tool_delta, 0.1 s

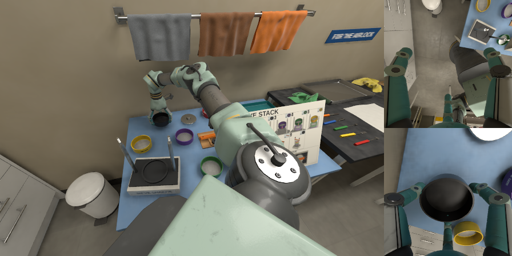R -181 538 628, 0 100 0, 22 0 -98, 93, tips 0 -57 147, 46 26 147, -47 26 147. L -406 9 125, 0 100 0, 59 0 81, 142, tips 0 82 147, 71 -41 147, -71 -41 147. Base. Head -54 44. Camera 1389, 0 70 72, 100 0 0

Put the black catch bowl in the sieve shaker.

R498537458500500489485t500512500i482491498m519490498 L499500499500500500500 B500500500 E501500
